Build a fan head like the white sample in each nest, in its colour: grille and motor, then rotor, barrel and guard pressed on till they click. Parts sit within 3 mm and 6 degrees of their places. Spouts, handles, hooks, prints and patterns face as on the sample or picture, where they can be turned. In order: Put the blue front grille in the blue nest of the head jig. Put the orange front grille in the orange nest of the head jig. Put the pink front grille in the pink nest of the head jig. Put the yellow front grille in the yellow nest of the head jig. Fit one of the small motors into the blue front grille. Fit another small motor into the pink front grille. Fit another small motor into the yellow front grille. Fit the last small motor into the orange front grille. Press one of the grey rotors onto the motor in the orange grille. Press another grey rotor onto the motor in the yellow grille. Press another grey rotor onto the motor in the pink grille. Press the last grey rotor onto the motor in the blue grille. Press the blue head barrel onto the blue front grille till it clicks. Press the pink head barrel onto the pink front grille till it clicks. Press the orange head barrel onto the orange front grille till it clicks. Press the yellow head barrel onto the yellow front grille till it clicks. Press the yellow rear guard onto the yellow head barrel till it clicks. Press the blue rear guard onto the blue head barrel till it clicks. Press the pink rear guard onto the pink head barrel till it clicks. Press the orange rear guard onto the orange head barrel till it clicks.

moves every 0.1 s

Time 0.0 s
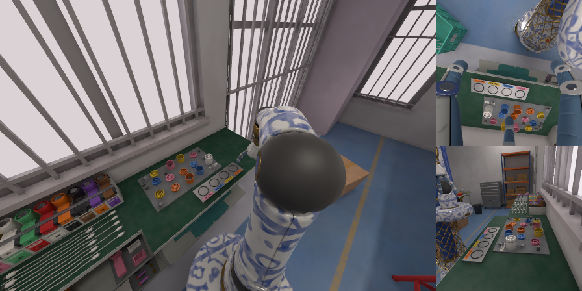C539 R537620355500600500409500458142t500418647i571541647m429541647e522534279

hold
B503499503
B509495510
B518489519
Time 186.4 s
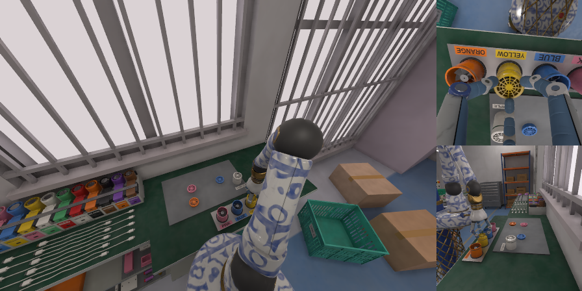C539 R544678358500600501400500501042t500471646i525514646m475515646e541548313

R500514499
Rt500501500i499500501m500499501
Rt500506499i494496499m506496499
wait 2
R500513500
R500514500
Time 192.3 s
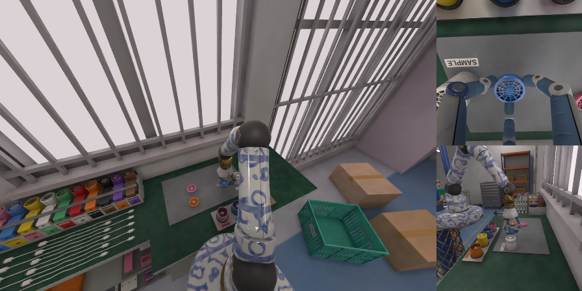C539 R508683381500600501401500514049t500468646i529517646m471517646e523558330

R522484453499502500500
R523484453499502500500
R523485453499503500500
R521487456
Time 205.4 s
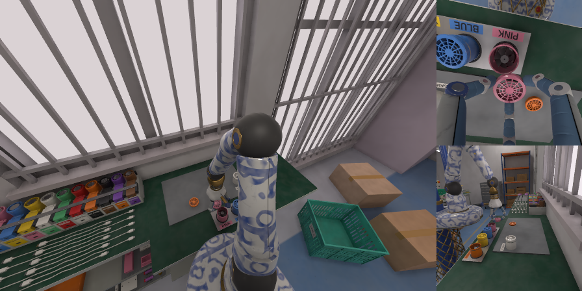C539 R497674345499600501400499491049t500468646i529517646m471516646e518542308

R521497482499497499500
R513501488499498499500
R506502494
hold
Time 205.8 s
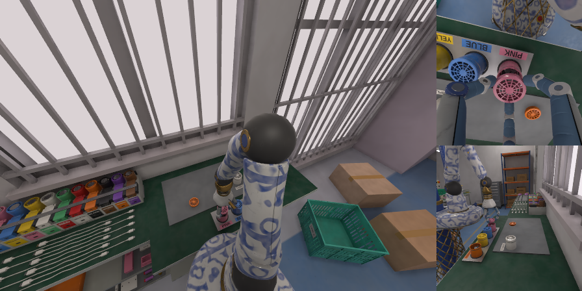C539 R504674339500600500401500488049t500468646i529517646m471516646e521540303

hold
hold
R500506500
R500511500
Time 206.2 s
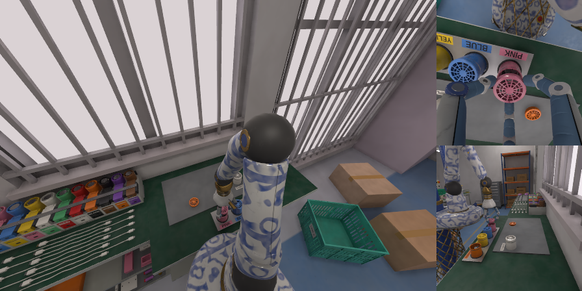C539 R504675339500600500401500488049t500468646i529517646m471516646e521541304

R500512500500501500500
R500509500
R500507500
R500505500
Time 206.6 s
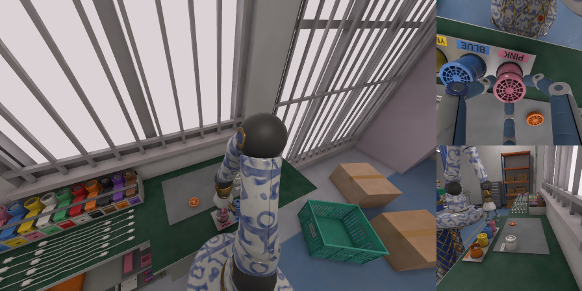C539 R504679339500600500401500489049t500468646i529517646m471516646e520543309

R500503500
R500503500
hold
hold
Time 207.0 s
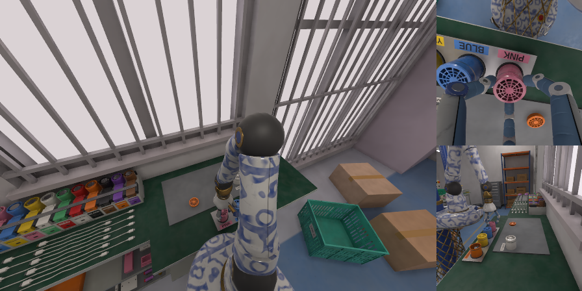C539 R504680339500600500401500489049t500468646i529517646m471516646e519544310

hold
Rt500510497i488492495m511493496
Rt500503499i496497499m504498499
Rt500499500i501500500m499500500
Rt500499500i501501500m499501500
Rt500498500i501501500m499501500
Rt500498500i502501500m498501500
Rt500498500i502501500
hold
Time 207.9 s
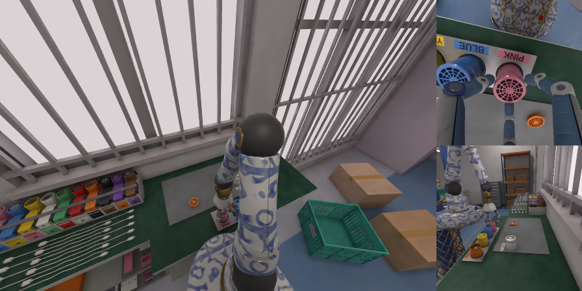C539 R504680339500600500401500489057t500464646i532519646m468518646e519544310

R500499500t500498500
hold
R500499500
R500496500m499501500
R500492500
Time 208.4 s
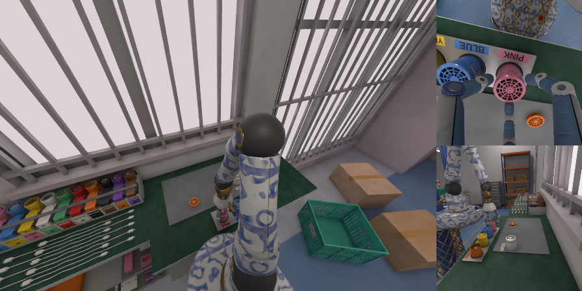C539 R504680339500600500401500489058t500462646i533519646m468518646e519543309

R500490500
R500491500
R500494500
hold
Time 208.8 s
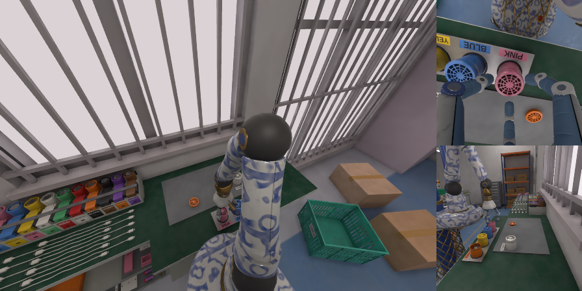C539 R504676339500600500401500489059t500462646i533519646m467519646e520541305

hold
hold
Rt500504500i496498500m504498500
R500499500
Rt500504500i496498500m504498500
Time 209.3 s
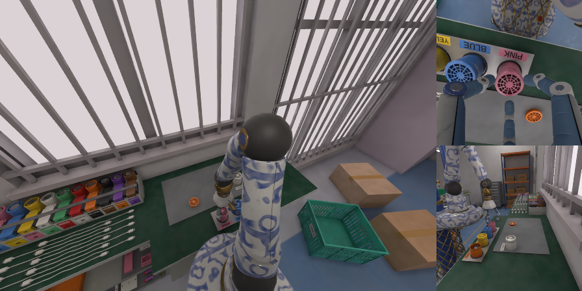C539 R504676339500600500401500489052t500466646i530518646m470518646e520541305

Rt500504500i496498500m504498500
Rt500504500i496497500m503498500
Rt500501500i500499500m501499500
Rt500504499i495497499m505497499
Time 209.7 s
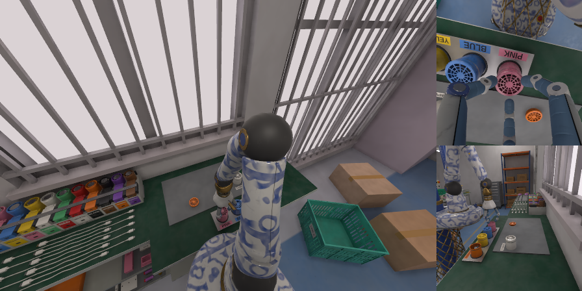C539 R504676339500600500401500489046t500469646i527515646m473516646e520541305

Rt500501500i499499500m501499500
Rt500503499i495497499m504497499
Rt500509497i488493496m511493496
Rt500502500i497499500m502499500
